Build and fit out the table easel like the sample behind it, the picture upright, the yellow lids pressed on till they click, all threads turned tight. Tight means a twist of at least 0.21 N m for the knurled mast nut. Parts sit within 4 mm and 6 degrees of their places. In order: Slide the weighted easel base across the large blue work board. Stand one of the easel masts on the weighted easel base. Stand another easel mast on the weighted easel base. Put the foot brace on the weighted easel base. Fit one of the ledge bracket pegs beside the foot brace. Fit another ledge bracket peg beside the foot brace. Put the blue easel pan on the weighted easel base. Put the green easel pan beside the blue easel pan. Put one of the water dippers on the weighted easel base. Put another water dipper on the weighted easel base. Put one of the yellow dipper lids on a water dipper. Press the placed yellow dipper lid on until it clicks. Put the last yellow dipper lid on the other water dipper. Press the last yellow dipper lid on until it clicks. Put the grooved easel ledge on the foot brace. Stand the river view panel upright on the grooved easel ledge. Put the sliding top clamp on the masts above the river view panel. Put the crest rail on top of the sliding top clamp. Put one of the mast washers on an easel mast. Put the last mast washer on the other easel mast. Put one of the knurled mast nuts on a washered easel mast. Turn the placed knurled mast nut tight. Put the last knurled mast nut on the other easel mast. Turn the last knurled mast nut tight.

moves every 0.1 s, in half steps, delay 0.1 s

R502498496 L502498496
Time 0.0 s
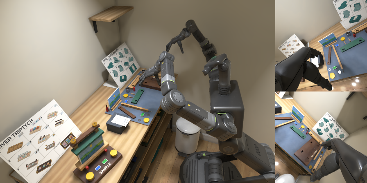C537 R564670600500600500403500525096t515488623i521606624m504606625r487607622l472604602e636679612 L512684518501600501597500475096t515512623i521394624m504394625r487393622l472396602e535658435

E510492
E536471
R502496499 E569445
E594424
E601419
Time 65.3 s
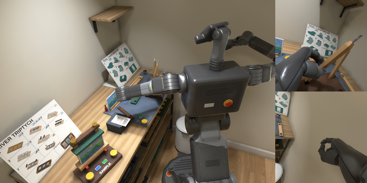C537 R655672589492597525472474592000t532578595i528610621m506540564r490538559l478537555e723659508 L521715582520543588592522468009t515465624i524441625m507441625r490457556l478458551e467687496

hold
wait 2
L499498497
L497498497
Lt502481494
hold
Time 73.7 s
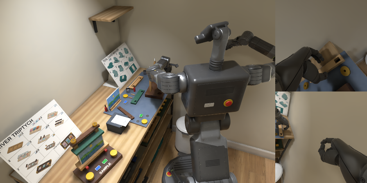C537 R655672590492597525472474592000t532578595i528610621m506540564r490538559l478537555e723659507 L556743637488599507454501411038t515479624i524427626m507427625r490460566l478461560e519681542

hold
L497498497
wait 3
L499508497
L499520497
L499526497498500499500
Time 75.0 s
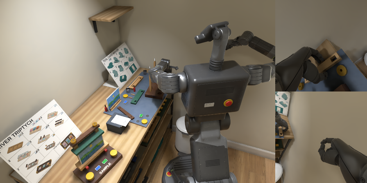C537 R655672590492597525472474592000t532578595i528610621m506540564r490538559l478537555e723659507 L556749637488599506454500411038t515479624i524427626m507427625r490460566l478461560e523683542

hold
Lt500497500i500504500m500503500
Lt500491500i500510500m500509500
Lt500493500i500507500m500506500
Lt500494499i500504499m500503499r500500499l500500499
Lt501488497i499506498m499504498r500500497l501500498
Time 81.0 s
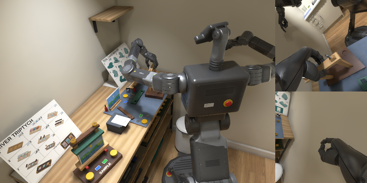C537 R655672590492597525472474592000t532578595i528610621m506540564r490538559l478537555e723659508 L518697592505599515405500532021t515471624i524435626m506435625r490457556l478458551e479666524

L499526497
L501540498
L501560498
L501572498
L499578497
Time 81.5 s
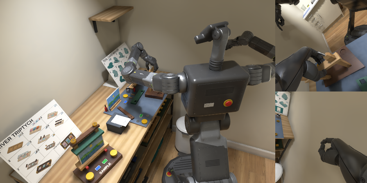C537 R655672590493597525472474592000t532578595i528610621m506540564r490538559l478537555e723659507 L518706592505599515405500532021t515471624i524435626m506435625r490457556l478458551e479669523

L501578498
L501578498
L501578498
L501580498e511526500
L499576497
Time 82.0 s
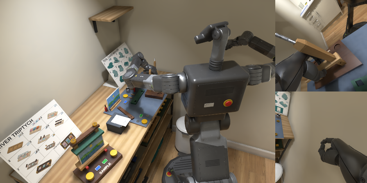C537 R655672590493597525472474592000t532578595i528610621m506540564r490538559l478537555e723659507 L518726592505599515405500532021t515471624i524435626m506435625r490457556l478458551e481678522

L499560497
L501540498
L501524498
L499516497
L499510497
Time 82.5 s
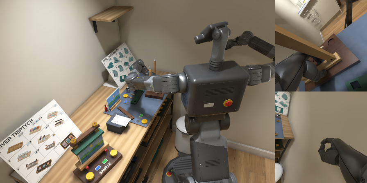C537 R655672590493597525472474592000t532578595i528610621m506540564r490538559l478537555e723659508 L518740592505599515405500532021t515471624i524435626m506435625r490457556l478458551e484683522

L501502498
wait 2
Lt501480493i499510497
Lt501485495i499507497m500507497
Lt500495499i500503499m500502499
Lt500501500i500499500m500499500
Lt500501500i500499500
Lt500501500i500498500m500498500
Lt500502500i500497500m500497500
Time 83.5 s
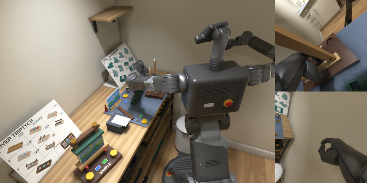C537 R655672590492597525472474592000t532578595i528610621m506540564r490538559l478537555e723659508 L518742592505599515405500532025t515473624i524434625m507434625r490457556l478458551e484683522

Lt500505500i500494500m500494500r500501501l500501501
Lm500496500r500501504l500500503
Ll500501504
Lr500501507
Ll501502504
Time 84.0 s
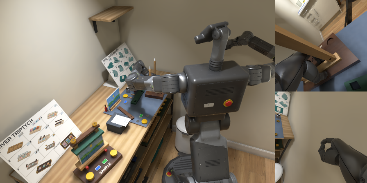C537 R655672590492597525472474592000t532578595i528610621m506540564r490538559l478537555e723659508 L518742592505599515405500532035t515478624i524428625m507428625r490459560l478459554e484683522

Lr500501505
Lr500500502l501501503
Lr500500501
Ll500500502
hold
L499486497
L499466497i500501500
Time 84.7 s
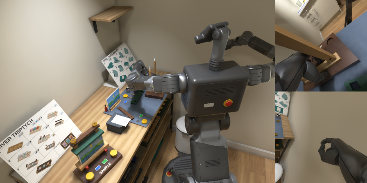C537 R655672590492597525472474592000t532578595i528610621m506540564r490538559l478537555e723659508 L518742592505599515405500532035t515478624i524428625m507428625r490460566l478461560e484683522

L498450499
L498448499l501500500
L501462498
L501480498
hold
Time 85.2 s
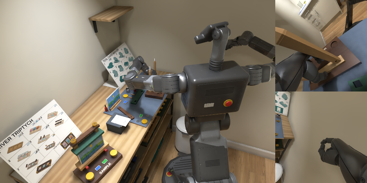C537 R655672589492597525472474592000t532578595i528610621m506540564r490538559l478537555e723659508 L518732592505599515405500532035t515478624i524429625m507428625r490460566l479461560e482680522

hold
hold
Le494482504
Le489468504
Le489460506
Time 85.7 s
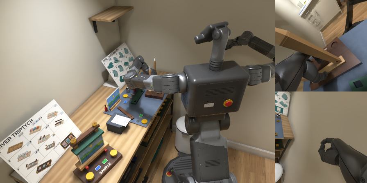C537 R655672590492597525472474592000t532578595i528610621m506540564r490538559l478537555e723659508 L518732592505599515405500532035t515478624i524429625m507428625r490460566l479461560e481679522

L499496497e491460507
Le492460508
Le496464509
Le498464510
Le500464511
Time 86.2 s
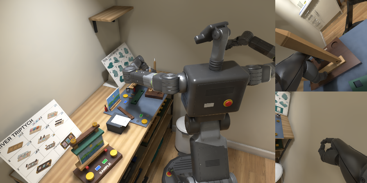C537 R655672590492597525472474592000t532578595i528610621m506540564r490538559l478537555e723659507 L518732592505599515405500532035t515478624i524429625m507428625r490460566l479461560e479669523

Le501464509
Le502468510
Le503478508
hold
hold
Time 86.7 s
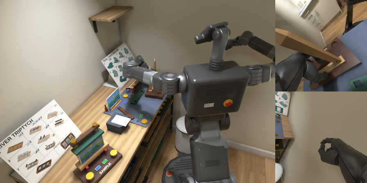C537 R655672590492597525472474592000t532578595i528610621m506540564r490538559l478537555e723659508 L518732592505599515405500532035t515478624i524429625m507428625r490460566l479461560e479661525

hold
L500470500498500495500t500499500i500502500m500501500
L499438502495498487500i500501500m499500500e498480499
L498404506493496482500t501490498i499505499m499504499r500500499l500500499e498470504
L498388506490494478500t500498500i500502500m500502500r500500501l500500499e499468502
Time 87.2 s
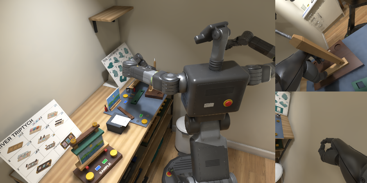C537 R655672590493597525472474592000t532578595i528610621m506540564r490538559l478537555e723659507 L518724593510599513405506531033t515477624i524430625m506429625r490460566l479461560e479659525

L489374504491490475500t500495500i500503500m500502500r501500500e492476494
L477370499489486474500t501485496i499508498m500508498r500500498l500500498e487480486
L456376492489482474500t500499500i500501500m500501500r500501500l500500501e480490476
L436388486491478475500t500505501i500498501m500500501r500500501e473490471
L414408476492472479500
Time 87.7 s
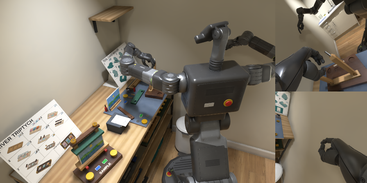C537 R655672590492597525472474592000t532578595i528610621m506540564r490538559l478537555e723658507 L513693593530595507406529519017t515467623i523436624m506434624r490460565l478461559e476653523

L398426469493466482500
L385450464493464486500
L378470461493462491500
L375488457494462493500e461494438
L377500456495462496500
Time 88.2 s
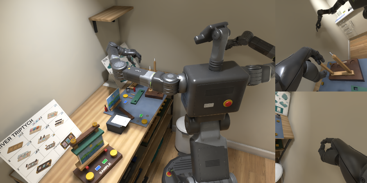C537 R655672589493597525472474592000t532578595i528610621m506540564r490538559l478537555e723659508 L486679585540591512410541489026t515474624i524433626m506433625r490460566l478461560e466652510

L378508454496462498500
L381516449493462501500
L385522444492462503500
L390530442489460504500
L395542435487458505500
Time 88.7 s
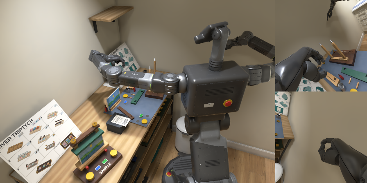C537 R655672589493597525472474592000t532578595i528610621m506540564r490538559l478537555e723659508 L456683574535591520419540458026t515474624i524433626m506433625r490460566l478461560e459652495

L407550432484458506500
L420562427483460508500
L433570423480460511500
L448580419476462511500
L460588420474464511500
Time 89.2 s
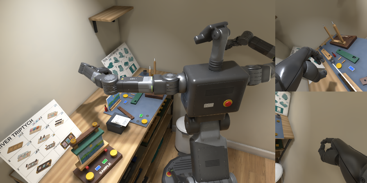C537 R654672589493597525472474592000t532578595i528610621m506540564r490538559l478537555e723659508 L433699556522596516438527427026t515474624i524433626m506433625r490460566l478461560e455654477

L468592421476466511500
L471592425476468511500
L476586435478472510500
L483576449483476510500
L488564467488484508500
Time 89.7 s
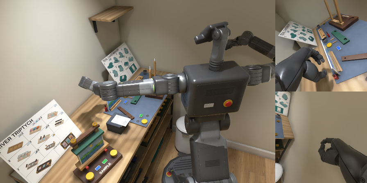C537 R654672589493596525472474592000t532578595i528610621m506540564r490538559l478537555e723659508 L425722537511599501459505409026t515474624i524433626m506433625r490460566l478461560e454653461

L493550480494492504500
L499530493497496501500
hold
hold
hold
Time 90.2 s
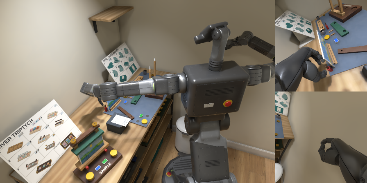C537 R654672589493597525472474592000t532578595i528610621m506540564r490538559l478537555e723659508 L423731533509600497465500406026t515474624i524433626m506433625r490460566l478461560e454653460

hold
hold
L503496503
L505496504
L505498504
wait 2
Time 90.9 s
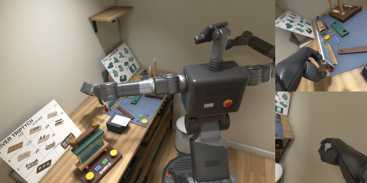C537 R654672589493597525472474592000t532578595i528610621m506540564r490538559l478537555e723659508 L424731533509600497465500406026t515474624i524433626m506433625r490460566l478461560e454653460

hold
L499520502500498500500
L498542504499494502500
L498554504499494502500
L500550504
L499542502500498500500
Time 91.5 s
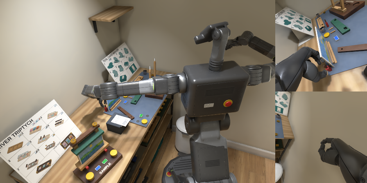C537 R654672589493596525472474592000t532578595i528610621m506540564r490538559l478537555e723659508 L423738534508600497468500405026t515474624i524433626m506433625r490460566l478461560e454655463

L502532501
L503522499
L502514501
hold
L502500501
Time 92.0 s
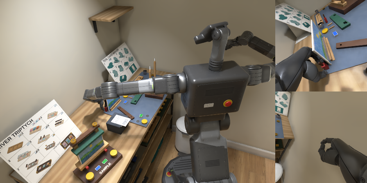C537 R654672589493597525472474592000t532578595i528610621m506540564r490538559l478537555e723659508 L423746534509600497469500405026t515474624i524433626m506433625r490460566l478461560e454658467

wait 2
Lt503499501i499502500m499498499
hold
Lm499498500
Lt502497500i499502500m499497500
Lt502497500m499497501
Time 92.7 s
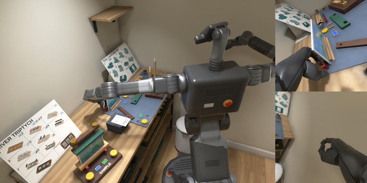C537 R654672589493597525472474592000t532578595i528610621m506540564r490538559l478537555e723659508 L423746534509600497469500405025t518473625i523435626m505431625r490460566l478461560e454658468

Lt502497500m499497500
Lt502497500i500502500
Lt501496500m500499500
Lt501496500
Lt501496499i500502500
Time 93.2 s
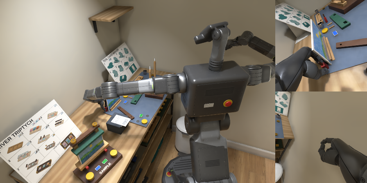C537 R654672589493597525472474592000t532578595i528610621m506540564r490538559l478537555e723659508 L423746534509600497469500405020t521467625i522438626m504427625r490460566l478461560e454658468

Lt501495499
hold
Lt501496499i499502500
L504482502t501495499i499502500
L504454506500504500500
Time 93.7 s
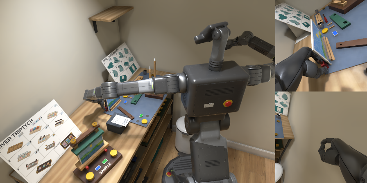C537 R654672589493597525472474592000t532578595i528610621m506540564r490538559l478537555e723659508 L423746534509600497469500405017t521464624i522437626m504427625r490460566l478461560e454658468

L508422517503518499500
L513400530504536500500t501495499
L520394544507548499500
L523398549507556499500
L528408551507560499500
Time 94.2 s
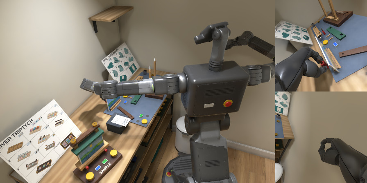C537 R655672589493596525472474592000t532578595i528610621m506540564r490538559l478537555e723659508 L426725540508600499445504416015t522462624i521436627m504427625r490460566l478461560e454656467

L537420546505560498500
L549430543505560498500
L559440536505560498500e511492561
L569448532503560499500e511488555
L577454529503560499500e510488548
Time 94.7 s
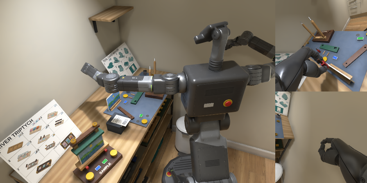C537 R654672589493597525472474592000t532578595i528610621m506540564r490538559l478537555e723659508 L437708551509600500411508455015t522462624i521436627m504427625r490460566l478461560e456656483

L582462527503560499500e511490541
L585466525503560499500
L588468523502558501500
L593472520500558500500
L596474519500558500500
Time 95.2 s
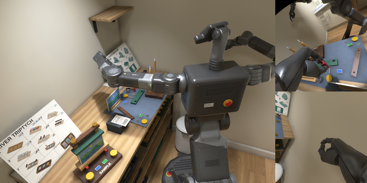C537 R655672589493597525472474592000t532578595i528610621m506540564r490538559l478537555e723658507 L457699557508600497400508506015t522462624i521436627m504427625r490460566l478461560e459654494

L599476518502560501500e516488544
L601478517503560499500
L602480515501560498500
L601482517500558500500
Re500500500 L600482517502560501500e534476558
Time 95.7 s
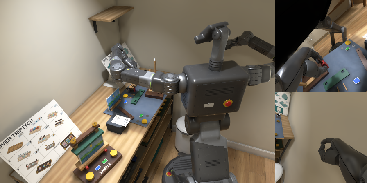C537 R655672589493597525472474592000t532578595i528610621m506540564r490538559l478537555e723659508 L482694562505600495417507555015t522462624i521436627m504427625r490460566l478461560e463652505

L597484518502560501500e541458561
L594482519502558501500e548448562
L592482520502558501500e556448563
L585482519503558499500e561448561
L580484521503560499500e569448558
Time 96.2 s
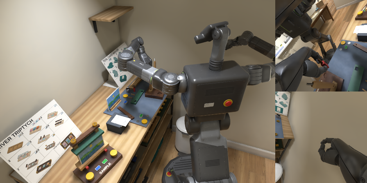C537 R655672590493597525472474592000t532578595i528610621m506540564r490538559l478537555e723659508 L506690567501600495455505589015t522462624i521436627m504427625r490460566l478461560e474642520

L575484523503560499500e576448556
L567486527503558499500e579450549
L559486530503558499500e581454544
L545488532504554500500e575460534
L529490534505548498500e563470527
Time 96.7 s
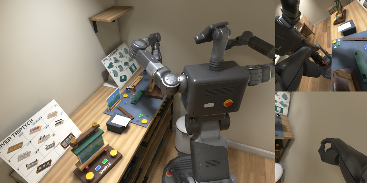C537 R655672590492597525472474592000t532578595i528610621m506540564r490538559l478537555e723659508 L523687574500600497505503600015t522462624i521436627m504427625r490460566l478461560e493630533

L515492530505542498500e549478519
L507496525504534500500e536488513
L502498516503522499500e521494507
hold
hold
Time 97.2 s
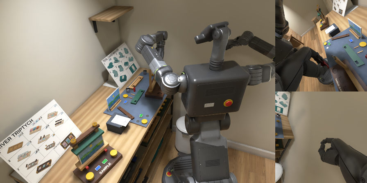C537 R655672590492597525472474592000t532578595i528610621m506540564r490538559l478537555e723659508 L527686581500600500533500594015t522462624i521436627m504427625r490460566l478461560e505625537

hold
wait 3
L495498496
L493498495
hold
hold
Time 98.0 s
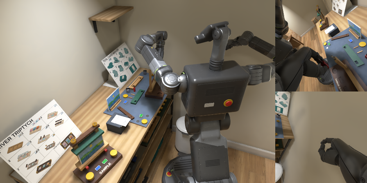C537 R655672590492597525472474592000t532578595i528610621m506540564r490538559l478537555e723659507 L526686580500600500533500594015t522462624i521436627m504427625r490460566l478461560e504625537

hold
B499499500
B495491499
B488478499
B483470499
L515492491501502503500 B484471499
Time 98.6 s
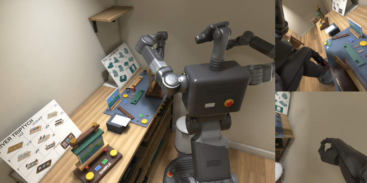C537 R657672588493597525472474592000t532578595i528610621m506540564r490538559l478537555e727659505 L529687579501600499533500594015t522462624i521436627m504427625r490460566l478461560e508625535

B490481498
L493502501
hold
hold
hold
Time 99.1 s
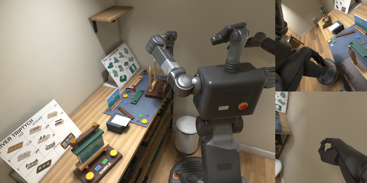C537 R670672583492596525473474592000t532578595i528610621m506540564r490538559l478537555e736659502 L541686574499600500535500594015t522462624i521436627m504427625r490460566l478461560e517625531

hold
hold
hold
hold
hold
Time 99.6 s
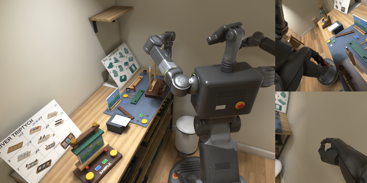C537 R669672583492596525472474592000t532578595i528610621m506540564r490538559l478537555e736658501 L540686575500600500535500594015t522462624i521436627m504427625r490460566l478461560e517624532

hold
L497504497
L501526492
L503558488
L499594487e492540509
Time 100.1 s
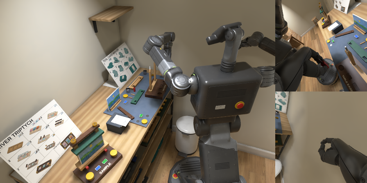C537 R668672584493597525472474592000t532578595i528610621m506540564r490538559l478537555e736659501 L540688575500600500534500594015t522462624i521436627m504427625r490460566l478461560e517625532

L498616490e496552514
L496628498e504564517
L497630507e516570520
L497620512e516580518
L498604510503500499500e512580512
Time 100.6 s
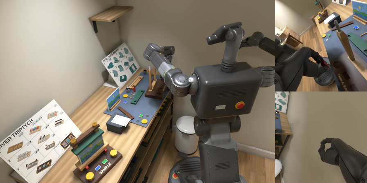C537 R668672584493597525472474592000t532578595i528610621m506540564r490538559l478537555e736659501 L540716574500600499534501594015t522462624i521436627m504427625r490460566l478461560e517639536

L498582506
L497560503
L498534499
hold
hold
